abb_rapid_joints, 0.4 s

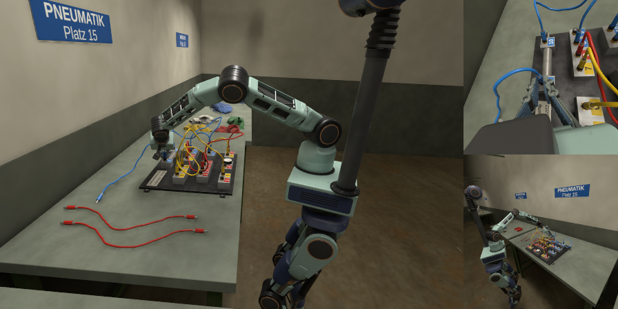R joints -37 61 -34 77 -24 38 97, 712 13 966, 41 -59 -70, -83 -56 -2, 12. Torso joints 417. Base. Camera -15 942 1445, 35 -86 -38, -92 -39 4
MoveAbsJ [-37.4,60.6,-34.2,77.0,-24.4,38.2,96.7], vmax, fine, tool0;
g_MoveTo 12.2;
Set_torso [416.8];
Set_base [0.0,0.0,0.0];

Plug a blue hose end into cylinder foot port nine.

MoveAbsJ [-36.0,61.3,-32.7,76.4,-23.6,37.7,95.4], vmax, fine, tool0;
g_MoveTo 0.2;
Set_torso [415.5];
Set_base [0.1,-0.1,0.0];
